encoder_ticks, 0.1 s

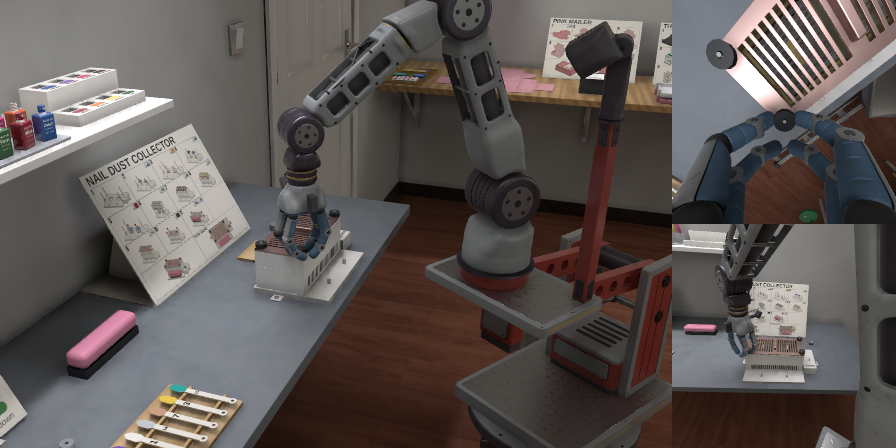R joints 16 15 115 0 51 170, 759 -130 897, 0 0 -100, -99 12 0, 19, tips 18 -17 147, 18 19 147, -18 11 145, -18 -10 144. Torso joints 276. Base. Camera 1489 954 1530, -55 -73 -40, -80 60 0
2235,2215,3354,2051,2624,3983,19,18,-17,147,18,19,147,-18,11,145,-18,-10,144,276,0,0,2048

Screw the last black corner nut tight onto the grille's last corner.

2235,2215,3354,2050,2623,3982,4,19,-13,146,17,13,145,-18,13,145,-18,-13,145,276,0,0,2048
